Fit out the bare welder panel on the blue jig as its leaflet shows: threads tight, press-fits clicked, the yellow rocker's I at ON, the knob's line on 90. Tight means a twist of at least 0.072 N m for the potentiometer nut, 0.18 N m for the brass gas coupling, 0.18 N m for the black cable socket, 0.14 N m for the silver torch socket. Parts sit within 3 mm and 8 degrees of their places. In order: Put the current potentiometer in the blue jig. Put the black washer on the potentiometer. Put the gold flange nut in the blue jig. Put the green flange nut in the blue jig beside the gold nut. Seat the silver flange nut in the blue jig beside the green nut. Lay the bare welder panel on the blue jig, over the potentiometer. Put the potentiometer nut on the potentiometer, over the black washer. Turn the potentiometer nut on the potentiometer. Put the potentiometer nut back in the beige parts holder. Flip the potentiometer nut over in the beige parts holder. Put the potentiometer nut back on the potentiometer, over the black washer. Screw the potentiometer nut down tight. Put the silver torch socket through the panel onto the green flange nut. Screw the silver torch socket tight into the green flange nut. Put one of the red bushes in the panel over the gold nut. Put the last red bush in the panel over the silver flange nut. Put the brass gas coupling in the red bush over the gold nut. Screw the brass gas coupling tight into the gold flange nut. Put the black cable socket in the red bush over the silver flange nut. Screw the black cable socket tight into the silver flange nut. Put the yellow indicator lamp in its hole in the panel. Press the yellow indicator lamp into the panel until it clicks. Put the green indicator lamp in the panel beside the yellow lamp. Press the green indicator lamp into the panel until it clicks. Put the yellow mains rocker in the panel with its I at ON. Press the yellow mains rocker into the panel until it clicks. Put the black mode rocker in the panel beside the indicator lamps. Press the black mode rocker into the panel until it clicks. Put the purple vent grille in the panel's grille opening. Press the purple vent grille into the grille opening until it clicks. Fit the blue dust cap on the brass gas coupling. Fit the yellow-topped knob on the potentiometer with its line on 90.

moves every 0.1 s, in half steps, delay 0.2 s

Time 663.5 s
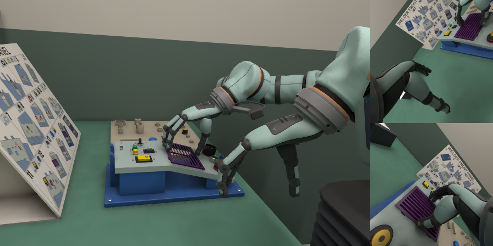C517 R504558388475597494406474477056t513505605i520574605m506574605e542538468 L529549333500600500600500498081t513510603i517412605m503412605e583498263

hold
hold
R500500500
R500504500
R500506500
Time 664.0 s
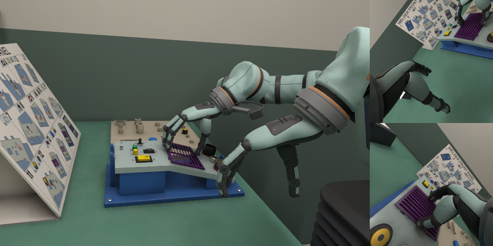C517 R504558388475597494406474477056t513505605i520574605m506574605e542538469 L529549333500600500600500498081t513510603i517412605m503412605e583498263

R500506500
R500508500
R498512500m500500501
R498514500
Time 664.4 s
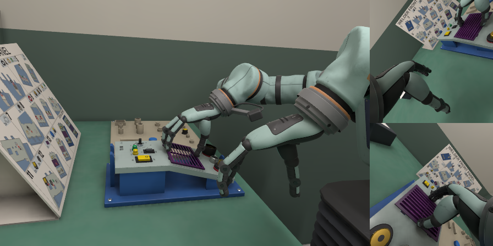C517 R504559387474596494406474477057t513505605i520574605m506574605e543539469 L530549333499600500600501498081t513510603i517412605m503412605e583498263

R498516500
hold
hold
R496516499
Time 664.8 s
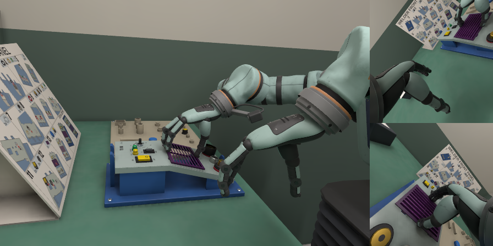C517 R504559387474596494407473477057t513505605i520574605m506574604e543540469 L530549333499600500600501498081t513510603i517412605m503412605e582498263

R496518499m499500502
R496520501
R496522501
R496524501t501500500m500501503
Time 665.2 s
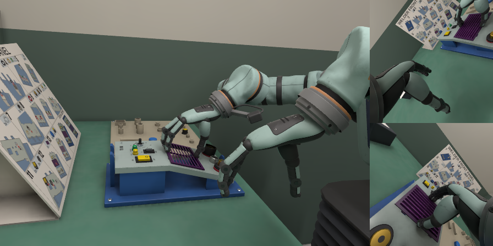C517 R504560387473596494407473477057t512504605i520574605m505574604e543540469 L530549333499600500600501498081t513510603i517412605m503412605e582498263

R496524501501500496500
hold
hold
R496500501500500500500t501500500i501500500m500501503
hold
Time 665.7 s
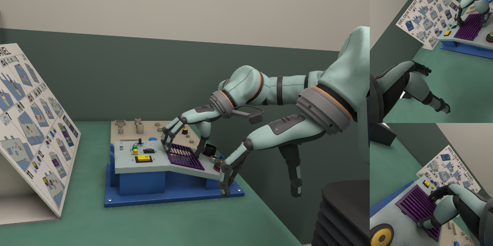C517 R504560387472596494407472477057t512504604i520574605m505574604e543540469 L530549333499600500600501498081t513510603i517412605m503412605e582498263

R498504500
Rm500505502
Rt500503500i499500500
Rt500503500m500505501
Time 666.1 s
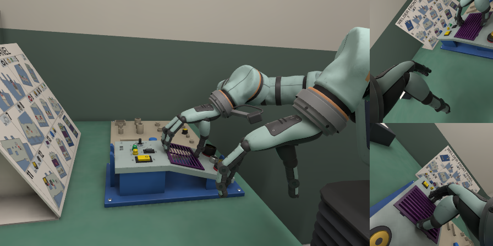C517 R503559387471596494407471477058t513502604i521574605m506571606e543540469 L529549333500600500600500498081t513510603i517412605m503412605e582498263

Rt500503500
R500498500500500500500m500506500
Rt500503500
Rm500503499
Rt500505501m500498499
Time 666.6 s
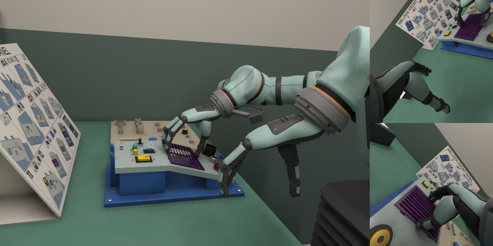C517 R504559387471596494407470477058t513503604i520574605m506574607e543540469 L529549333500600500600500498081t513510603i517412605m503412605e582498263

Rm500497499
R502496500
Rt500505500
Rt500506500
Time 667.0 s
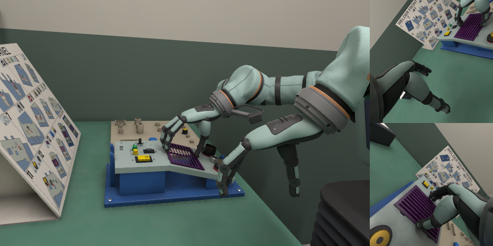C517 R503559387471596494407471477059t513503605i520574605m506575606e543540469 L529549333499600500600501498081t513510603i517412605m503412605e583498263

hold
Rt500504500i500502500m500501500
hold
R502500502
R502506502501500496500
R502506502500500492500
R504492501t500502500
R506484501
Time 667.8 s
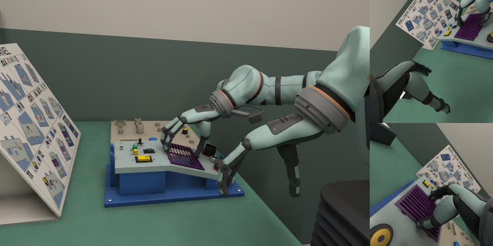C517 R504559387474596494407473477059t513505604i520576605m506576605e543540469 L530549333499600500600501498081t513510603i517412605m503412605e583498263

R504486501t500499500
R504492501t500497500
hold
hold
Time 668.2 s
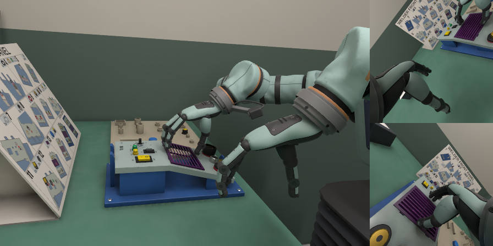C517 R504558388475597494406474477058t513506604i520576605m506576605e542538469 L529549333500600500600500498081t513510603i517412605m503412605e583498263

R493486518504486497500t500505500i500496500m500496500
R483474538505472495500t500511500i500490500m500490500
R478478553507466493500t500512500i500488500m500488500
R474490561507464493500t500505500i500498500m500497499
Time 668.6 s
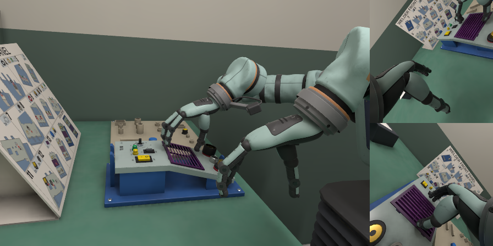C517 R503556390477597494408476469056t513505605i520574605m506574606e543537471 L529549333500600501600500498081t513510603i517412605m503412605e583498263

R472498563505462493500t501521496i499490499m500490498
R472502563507462494500t500502500i500497500m500497500
R472504563507464494500t501512498i500492499m500492499
R472506561507464493500t499492501i501501500m500501501
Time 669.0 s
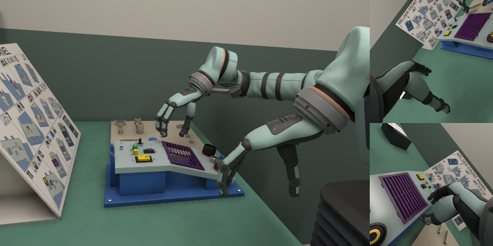C517 R497555403484599493419483444030t513521604i519564605m506563604e551535484 L529549333500600500600500498081t513510603i517412605m503412605e583498263

R472510561507464494500
R474514561507464494500
R473516559507462493500
R473518559507462493500m500501500
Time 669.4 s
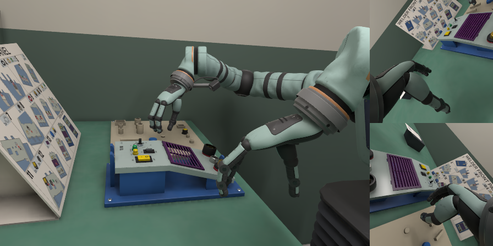C517 R491557417491599494437490423032t513518604i520562605m506562605e557535490 L529549333500600500600500498081t513510603i517412605m503412605e583498263

R475516556507464494500 L502498500
R476514554509466496500
R482512540507474496500
R489506527505482497500
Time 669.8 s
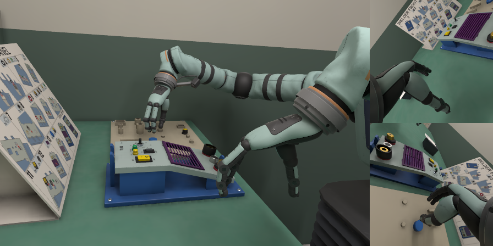C517 R485561430498600497461496408035t512515604i520563605m506563605e555537488 L529549333500600500600500498081t513510603i517412605m503412605e583498263

R495502515504490497500
R497498507502496500500
R500498502
hold
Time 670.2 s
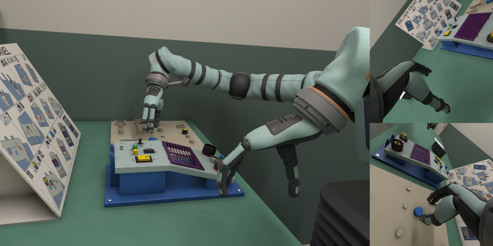C517 R482563436500600499472500404035t512515604i520563605m506563605e552537484 L529549333500600500600500498081t513510603i517412605m503412605e582498263

hold
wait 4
R506512499
R508526498
R506528499
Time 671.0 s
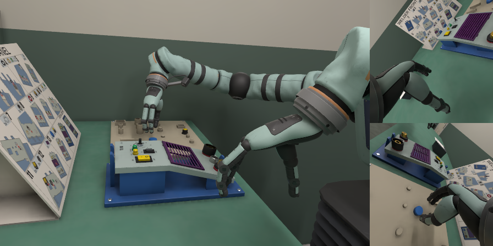C517 R482563436500600500472500404035t512515604i520563605m506563605e552537484 L529549333500600500600500498081t513510603i517412605m503412605e583498263

R504524499
R502516498
R502512500
hold
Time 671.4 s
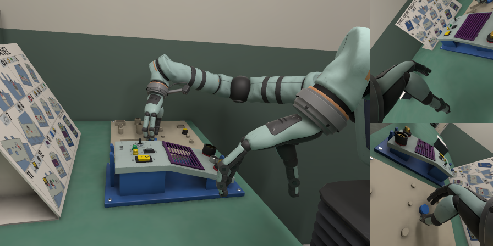C517 R483570436500600500472500404035t512515604i520563605m506563605e553540485 L529549333500600500600500498081t513510603i517412605m503412605e583498263

hold
hold
Rt500505500i500495500m500494500
Rt500511500i500489500m500489500
Rt500512500i500489500m500488500
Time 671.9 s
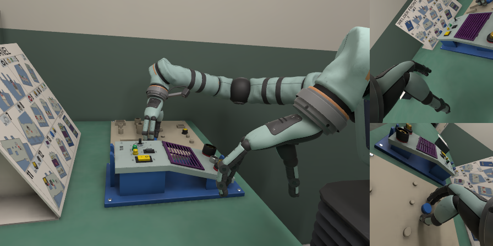C517 R483572436500600500472500404035t512515604i520563605m506563605e553541485 L529549333500600500600500498081t513510603i517412605m503412605e583498263

Rt500511500i500490500m500494500
Rt500499500i499500500m500499499
Rt501507498i499497499m499496498
Rt502516494i498494497m499492496
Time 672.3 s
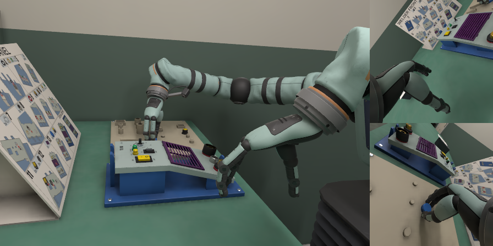C517 R483572436500600500472500404019t512523605i520554605m506554606e553541485 L529549333500600500600500498081t513510603i517412605m503412605e583498263

Rt503522492i499490497m499490496
Rt502520493i499490497
R504492499t502520493i498489497m500488496
R502488500i498488496
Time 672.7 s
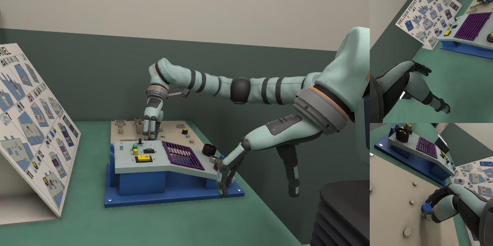C517 R482572436500600500472500404016t513525604i520554605m505554605e553541485 L529549333500600500600500498081t513510603i517412605m503412605e582498263

R502484500
R515478485500506502500
R540468455497518507500
R560460433494526509500
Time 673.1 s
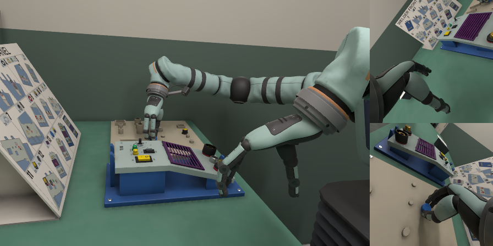C517 R482570436500600500472500404016t513525604i521553605m505553606e553540485 L529549333500600500600500498081t513510603i517412605m503412605e582498263

R568458425492528510500
R570458422491530508500
R570458420491530508500
R569464419492530510500e493490495
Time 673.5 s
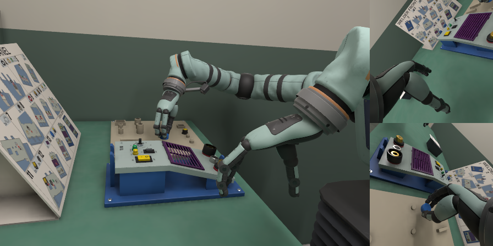C517 R491564425494600498459496409016t513525604i521553605m505553606e559537491 L529549333500600500600500498081t513510603i517412605m503412605e583498263

R571474418492528510500e480500482
R573488418491528508500
R573496416491530508500
R570498420491528508500
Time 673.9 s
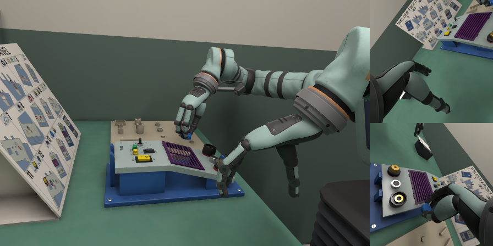C517 R508556406485599495437487423016t513525604i521553605m506553606e558533491 L529549333500600500600500498081t513510603i517412605m503412605e582498263

R563500430493524507500
R548500445495520505500
R533498463495514503500
R520498480496508503500
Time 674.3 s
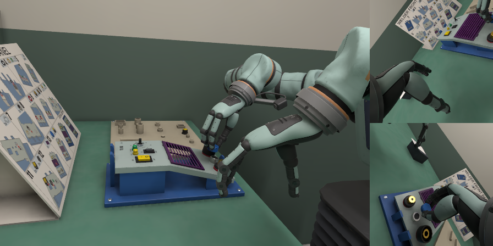C517 R522556389477597494424479439016t513525604i521553605m506553606e547534478 L529549333500600500600500498081t513510603i517412605m503412605e582498263

R513498491
R507498496
hold
hold
